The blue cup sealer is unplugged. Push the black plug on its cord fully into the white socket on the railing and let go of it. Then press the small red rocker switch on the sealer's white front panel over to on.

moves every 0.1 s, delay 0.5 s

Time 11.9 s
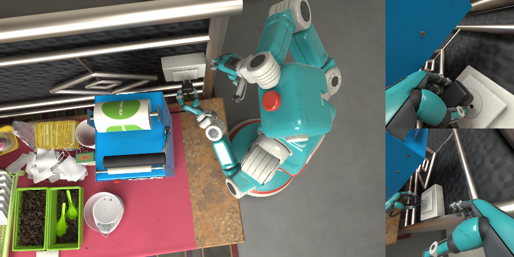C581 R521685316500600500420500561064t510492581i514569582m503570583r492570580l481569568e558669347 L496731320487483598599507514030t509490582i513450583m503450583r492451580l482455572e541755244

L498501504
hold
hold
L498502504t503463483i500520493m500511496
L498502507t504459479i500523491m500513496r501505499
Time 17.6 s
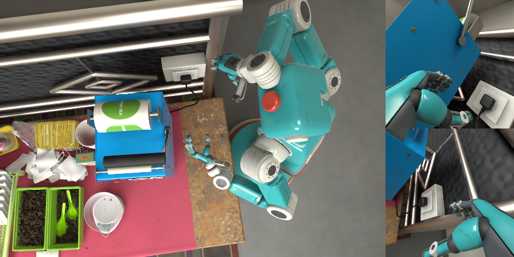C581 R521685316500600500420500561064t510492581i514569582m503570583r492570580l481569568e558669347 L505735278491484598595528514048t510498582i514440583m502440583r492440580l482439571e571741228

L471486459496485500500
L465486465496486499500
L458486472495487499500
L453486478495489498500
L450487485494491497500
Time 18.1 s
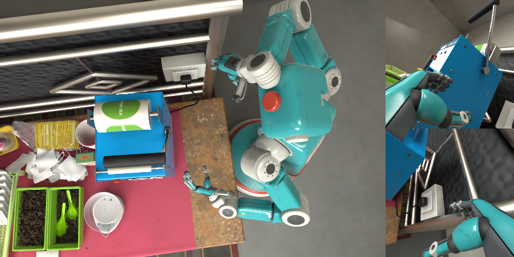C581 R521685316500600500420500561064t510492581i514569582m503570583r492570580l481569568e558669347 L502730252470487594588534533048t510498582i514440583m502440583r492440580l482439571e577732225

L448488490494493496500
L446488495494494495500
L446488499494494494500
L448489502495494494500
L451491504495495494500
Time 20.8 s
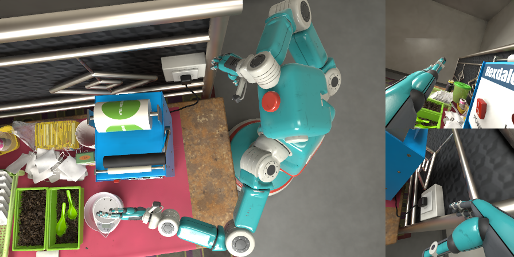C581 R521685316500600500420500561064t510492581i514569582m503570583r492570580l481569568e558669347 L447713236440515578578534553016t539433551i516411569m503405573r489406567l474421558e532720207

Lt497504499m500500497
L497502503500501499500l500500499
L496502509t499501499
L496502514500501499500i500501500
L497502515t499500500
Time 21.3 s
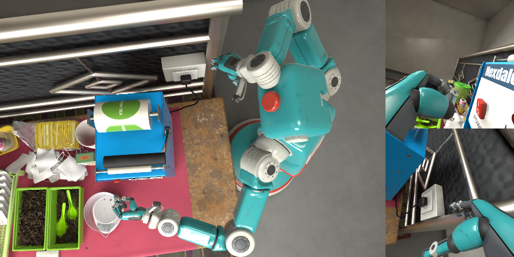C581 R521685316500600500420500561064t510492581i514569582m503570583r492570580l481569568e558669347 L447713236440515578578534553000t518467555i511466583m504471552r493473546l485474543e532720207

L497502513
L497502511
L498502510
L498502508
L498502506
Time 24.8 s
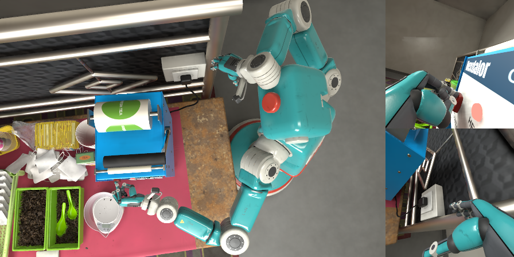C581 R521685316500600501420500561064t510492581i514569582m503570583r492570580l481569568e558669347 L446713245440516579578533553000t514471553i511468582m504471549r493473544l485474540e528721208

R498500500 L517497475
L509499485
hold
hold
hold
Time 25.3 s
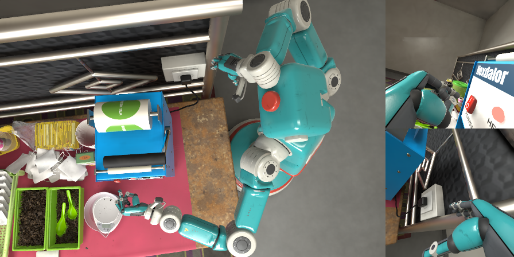C581 R521685316500600500421500561064t510492581i514569582m503570583r492570580l481569568e558669347 L450712237441516579579533552000t514471553i512470582m504471549r493473544l485474540e534718206

hold
hold
hold
hold
hold
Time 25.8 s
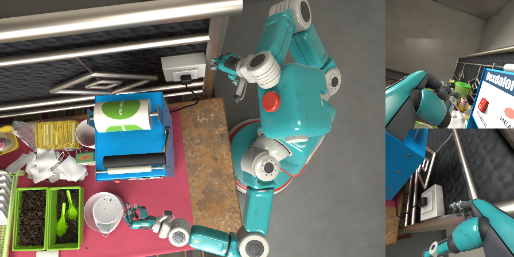C581 R521685316500600500420500561064t510492581i514569582m503570583r492570580l481569568e558669347 L455710230441516579579533552000t514471553i512470582m504471549r493473544l485474540e540715204

hold
hold
hold
hold
hold
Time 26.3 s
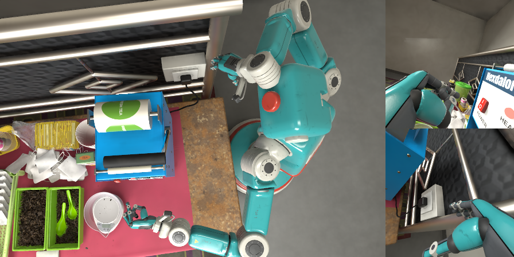C581 R521685316500600500420500561064t510492581i514569582m503570583r492570580l481569568e558669347 L455711230441516579579533552000t514471553i512470582m504471549r493473544l485474540e540715204

hold
hold
hold
hold
hold
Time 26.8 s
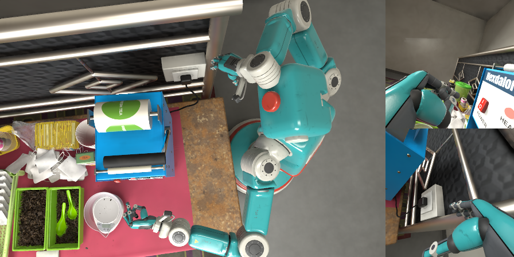C581 R521685316500600500420500561064t510492581i514569582m503570583r492570580l481569568e558669347 L455711230441516579579533552000t514471553i512470582m504471549r493473544l485474540e540715204

done
